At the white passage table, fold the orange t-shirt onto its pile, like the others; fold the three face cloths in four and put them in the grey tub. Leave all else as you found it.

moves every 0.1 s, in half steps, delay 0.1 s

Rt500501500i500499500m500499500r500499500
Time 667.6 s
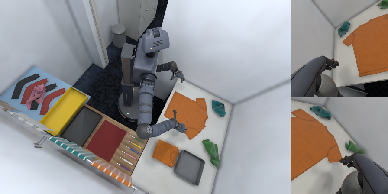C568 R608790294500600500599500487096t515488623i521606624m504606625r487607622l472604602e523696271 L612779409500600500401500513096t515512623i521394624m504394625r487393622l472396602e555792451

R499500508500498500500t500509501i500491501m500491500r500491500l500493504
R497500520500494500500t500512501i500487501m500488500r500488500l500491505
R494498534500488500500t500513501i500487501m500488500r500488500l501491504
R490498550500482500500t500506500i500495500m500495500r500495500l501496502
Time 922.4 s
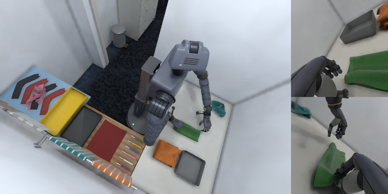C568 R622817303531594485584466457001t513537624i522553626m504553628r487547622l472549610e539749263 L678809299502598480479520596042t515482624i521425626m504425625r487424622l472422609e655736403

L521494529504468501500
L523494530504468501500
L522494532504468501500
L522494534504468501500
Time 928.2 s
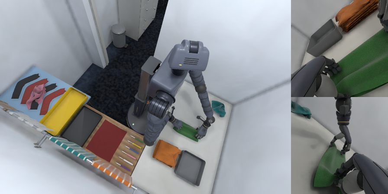C568 R622817303531594485584466457001t513537624i522553626m504553628r487547622l472549610e539749263 L667822287499600497539503592062t515492624i521415626m504415625r487414622l472412609e647736369

L498506499
L498506499
L500506500
L500504500
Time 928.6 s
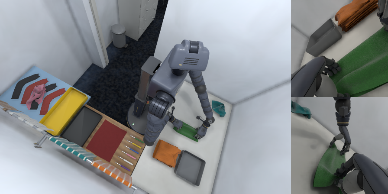C568 R622817303531594485584466457001t513537624i522553626m504553628r487547622l472549610e539749263 L667823287499600497539503592062t515492624i521415626m504415625r487414622l472412609e647736368

L500502500
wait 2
L500502500
L500504500
hold
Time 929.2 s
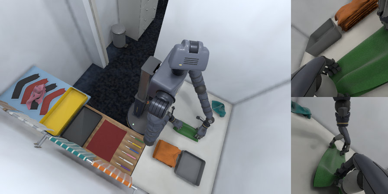C568 R622817303531594485584466458001t513537624i522553626m504553628r487547622l472549610e539749263 L667823287499600497539503592062t515492624i521415626m504415625r487414622l472412609e646736367

hold
hold
L498502499t500509500i501491499m500491500r500492500l500493498
L497502497t500519499i501480499m500480500r501486500l500487495
L498502495t500521498i501480498m500479499r501487500
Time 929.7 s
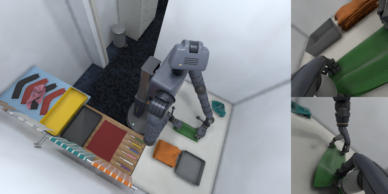C568 R622817303531594485584466458001t513537624i522553626m504553628r487547622l472549610e539749263 L667824286499600497539503592071t515496624i521410625m504410625r487409622l472408608e646736367

L498500493t500512498i500486497m500483498r500492499
L496500492t500500501i500496498
L496500492t500496501i500502500r500499500
L498500495t500496501i500504501m500500501
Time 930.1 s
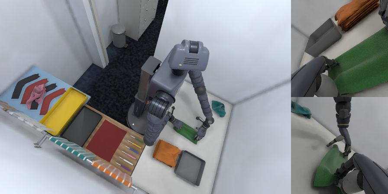C568 R622817303531594485584466457001t513537624i522553626m504553628r487547622l472549610e539749263 L667824285499600497539503592096t515511623i521395624m504390624r487398621l472399604e645736365

L498500495m500503501
L500500496i500500499m500506501
L500500496i500498499m500507501
L498500495i500497498m500506501
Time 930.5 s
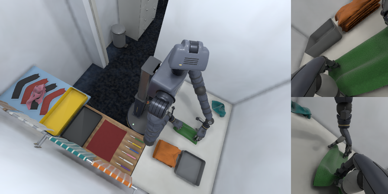C568 R622817303531594485584466457001t513537624i522553626m504553628r487547622l472549610e539749263 L666824284499600497539503592095t515508624i521402627m504394625r488398622l472399604e645735363

L498500495i499495497m500505500
Li499494496m500504500
Li500492496
L500502500i500493496
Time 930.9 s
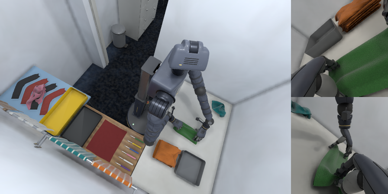C568 R622817303531594485584466457001t513537624i522553626m504553628r487547622l472549610e539749263 L666824283499600497539503592093t515508624i520400625m504399625r488398622l472399604e644735362

Li500496499
L500500500i500502502
hold
Lt500495500i500511501m500506500r500504500l500502501
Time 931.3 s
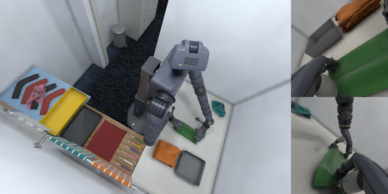C568 R622817303531594485584466457001t513537624i522553626m504553628r487547622l472549610e539749263 L666824283499600497539503592095t515508624i521396624m504400625r488398622l472399604e644735362

L500498500t500487500i500515501m500513500r500512500l500509504e508496503
L500496500t500487500i500513500m500513500e511498506
L501492503t500488500i501513500m500512500r500511500l500508503
L500490500t500492500i500507500r500507500l500507502
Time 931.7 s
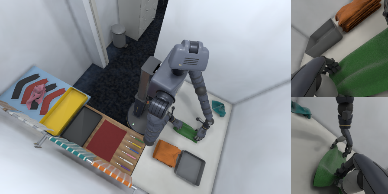C568 R622817303531594485584466457001t513537624i522553626m504553628r487547622l472549610e539749263 L666823283499600497539503592068t515495624i521412625m504412625r488410622l472408608e645734363

L499488502t501480499i500509500m500505500r500508500l500509501
L497486501t502463492i499518498m500509498r500507500l500508500
L496484500t504453483i500526495m500514497r500507500l500507500
L497484501t499503501i500502500m500501500r500505500
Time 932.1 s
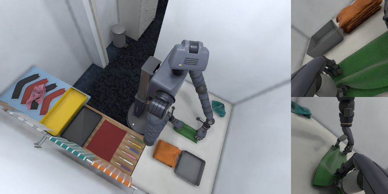C568 R622817303531594485584466457001t513537624i522553626m504553628r487547622l472549610e539749263 L666820283499600497539503592024t516465621i520429624m504423624r488420622l472418609e647735366

L496486500499502502500t498529507i501487502m500496502r500501500l501500500
L493488502497504501500t498538508i500484502r500499500l500499500
L491490501497504501500t499517502i500493501
L489494502497504501500t500503500i500499500l500499500
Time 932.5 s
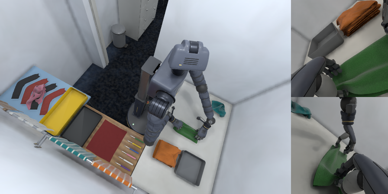C568 R622817303531594485584466457001t513537624i522553626m504553628r487547622l472549610e539749263 L664817283498600496541504591050t515486625i521421625m504422625r488422622l472420609e649735370

L493502502
L498510499
L501512498
L500510500
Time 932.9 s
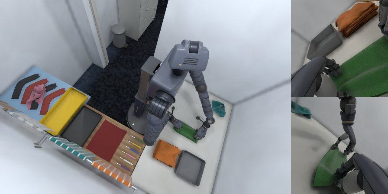C568 R622817303531594485584466458001t513537624i522553626m504553628r487547622l472549610e539749263 L663818283498600495542505591049t515485624i521422625m504422625r488421622l473419609e648736370

L500508500
L500506500
hold
hold
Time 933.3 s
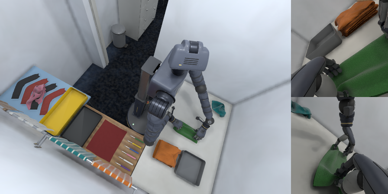C568 R622817303531594485584466457001t513537624i522553626m504553628r487547622l472549610e539749263 L663820283498600495542505591049t515485624i521422625m504422625r488421622l473419609e647736369

L500502500
L502504501
L500506500
L498508499
L498510499
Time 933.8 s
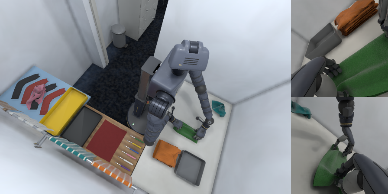C568 R622817303531594485584466457001t513537624i522553626m504553628r487547622l472549610e539749263 L663821283498600495542505591049t515485624i521422625m504422625r488421622l473419609e647736368

L499510502
L499510502
L500508500
L500506500
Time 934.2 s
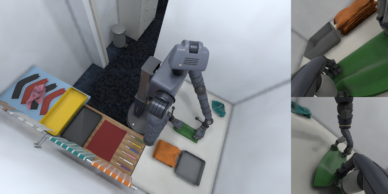C568 R622817303531594485584466457001t513537624i522553626m504553628r487547622l472549610e539749263 L663823284498600495542505591048t515485624i521422625m504422625r488421622l473419609e645736366

L500506500
Lt500499500
hold
hold
L500504500t500508500i500490500m499490500r500491500l500491500
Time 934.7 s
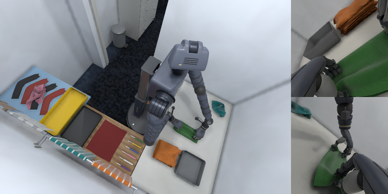C568 R622817303531594485584466458001t513537624i522553626m504553628r487547622l472549610e539749263 L663824283498600496542505591049t515485624i521422625m504422625r488421622l473419609e645736364

L499504497t500519500i500479500m499479500r500483500l500485497
L498504495t500524499i500476499m499475499r500483500l500486496
L498504495t500522498i500482498m500480498
L499504497t500517497i500495499
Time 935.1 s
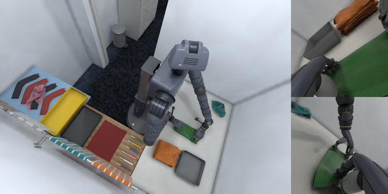C568 R622817303531594485584466457001t513537624i522553626m504553628r487547622l472549610e539749263 L663824282498600495542505591088t515502625i521399625m503399625r488404622l473405607e644735363

L500504500t500504499i500503501m501499500r500501500l499500500e503492492
L500504500t500480503i500512503m501509502l500501500e505492493
L499502497t501460502i499520503m500515502e502494494
L496502494t502446496i499526502m500517501e498496493
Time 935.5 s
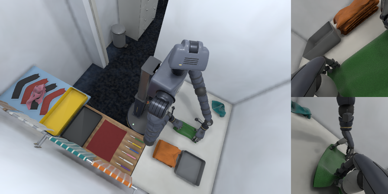C568 R622817303531594485584466458001t513537624i522553626m504553628r487547622l472549610e539749263 L663824281498600496542504591089t515505625i521404627m504399625r488404622l473406607e645734361

L494504493t502459495i499517500m500511500r500501500e497498490
L494504493t502475491i500519495m500519498r500507500l499502501
L498502495t501487494i500521494m500524497r500515500l499510501
L497500497t500500499i501512497m500517499r500521500l500518501
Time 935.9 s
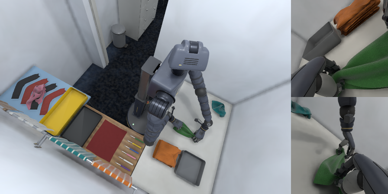C568 R622817303531594485584466457001t513537624i522553626m504553628r487547622l472549610e539749263 L662824280498600496542505591017t517457620i520429625m504421625r488409622l473409609e644733359

L497498497t499506502i500505499m500506500r500522500l500520500
Lt498507503i500503500r500516499l500514500
Lt498506503i500501500
Lt499505502
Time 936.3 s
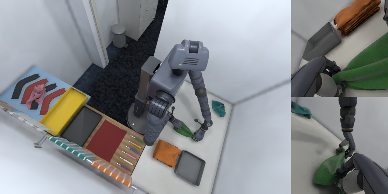C568 R622817303531594485584466457001t513537624i522553626m504553628r487547622l472549610e539749263 L661824279498600495542505591018t516465622i521433625m504431624r488433622l472432610e644733358

Lm500501501r500502500l500502500
Lt500503501r500502500
hold
Lr500502500l500501500
Ll500502500
Lt500501500l500501500
L502494501t500506500i500496500m500496500r500495501l500495501
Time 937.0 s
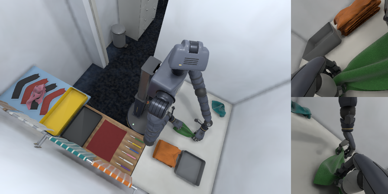C568 R622817303531594485584466457001t513537624i522553626m504553628r487547622l472549610e539749263 L661824279498600495542505591022t515469624i521433625m504432625r488437622l472435610e644733358

L503488503t499515501i500489501m500489500r500487501l500485501
L502484505t500519500i500484500m500485500r500482500l499482500e523496524
L500484504t500515500m500488500r500487500l501486499e522494521
Lr500490499l501492498e512498513
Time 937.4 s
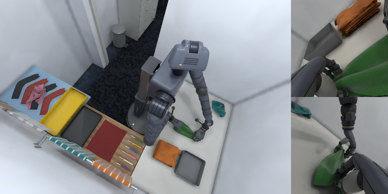C568 R622817303531594485584466458001t513537624i522553626m504553628r487547622l472549610e539749263 L662821280498600496542505591051t515485625i521420625m504419625r488422622l472419610e647732362

L500496500i500498500l501496499
hold
hold
hold
hold
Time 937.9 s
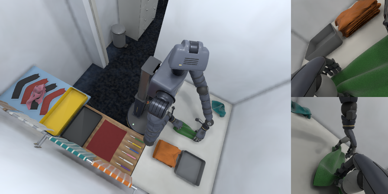C568 R622817303531594485584466457001t513537624i522553626m504553628r487547622l472549610e539749263 L662821280498600495542505591060t515491624i521416625m504416625r488415621l473413609e649732364

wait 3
L500490500498498499500
L501476503497494501500
L508462507497486501500
L508454512495480502500
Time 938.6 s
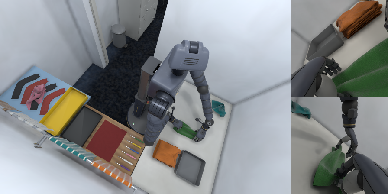C568 R622817303531594485584466457001t513537624i522553626m504553628r487547622l472549610e539749263 L662818280498600494540506591060t515491624i521416625m504416625r488415621l473413609e651732367

L511454517495476502500
L514462520495472502500
L513474517497468501500
L510488514499468502500e523482530
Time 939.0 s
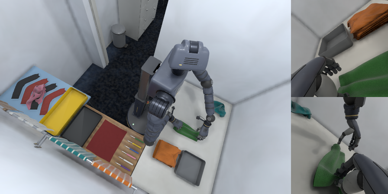C568 R622817303531594485584466458001t513537624i522553626m504553628r487547622l472549610e539749263 L665808283498600490523510597060t515491624i521416625m504416625r488415621l473413609e659729381

L510494514499468502500
L512494519499466502500
L513494522501466503500
L518494526502466501500
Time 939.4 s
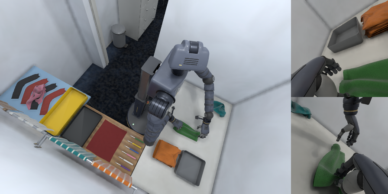C568 R622817303531594485584466457001t513537624i522553626m504553628r487547622l472549610e539750263 L667806287500599490498510599060t515491624i521416625m504416625r488415621l473413609e662728388

L523494530501468498500
L524494532500468500500
L527496536500466500500
L529496538500466500500
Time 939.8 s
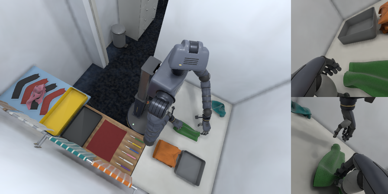C568 R622817303531594485584466457001t513537624i522553626m504553628r487547622l472549610e539750263 L672805293502600490474510596060t515491624i521416625m504416625r488415621l473413609e658734397

L532496542502468501500
L532496542503468499500
L533496544501468498500
L534496547500468500500e486508531
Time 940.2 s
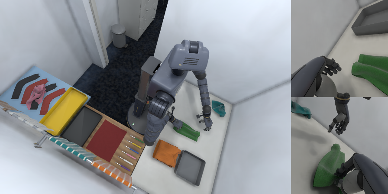C568 R622817303531594485584466458001t513537624i522553626m504553628r487547622l472549610e539750263 L678804302504600492450509586060t515491624i521416625m504416625r488415621l473413609e653738405

L535496549500468500500e489504530
L537496550500468500500
L536496552502468501500
L538496552502468501500
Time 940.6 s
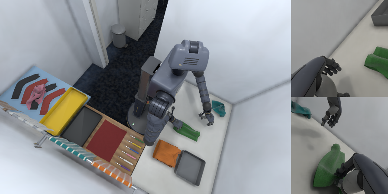C568 R622817303531594485584466458001t513537624i522553626m504553628r487547622l472549610e539749263 L686803313506600493430509571060t515491624i521416625m504416625r488415621l473413609e650740411

L540496553500468500500
L540498553501468498500
L537498550503470499500
L531498543502474501500e500496513
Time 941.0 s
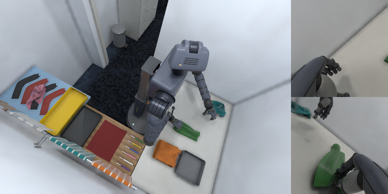C568 R622817303531594485584466458001t513537624i522553626m504553628r487547622l472549610e539749263 L695802325507600495415509552060t515491624i521416625m504416625r488415621l473413609e647741417

L522498532500482500500
L518498521500488500500
L508500512
hold
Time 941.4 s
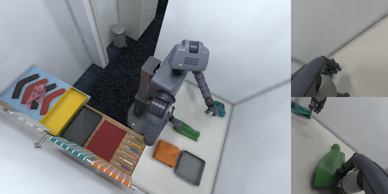C568 R622817303531594485584466458001t513537624i522553626m504553628r487547622l472549610e539749263 L701802333508600496408509538060t515491624i521416625m504416625r488415621l473413609e647740419

hold
hold
R505494498
R511486493501502503500
R517478489502502505500
